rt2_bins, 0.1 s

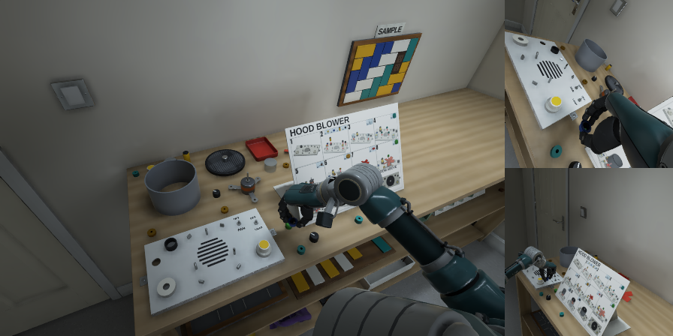R 310 -431 974, 5 0 -100, 99 12 5, 18, tips 15 30 124, 24 64 125, 6 62 125, -10 42 57, -22 41 51. Base. Head -46 40. Camera 108 -67 1493, 53 -55 -64, -72 -69 0

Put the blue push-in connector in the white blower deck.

0 138 143 129 128 128 128 246 128 128 128 128 128 128 128 128 128 128 128 128 128 128 128 128 128 128 128 128
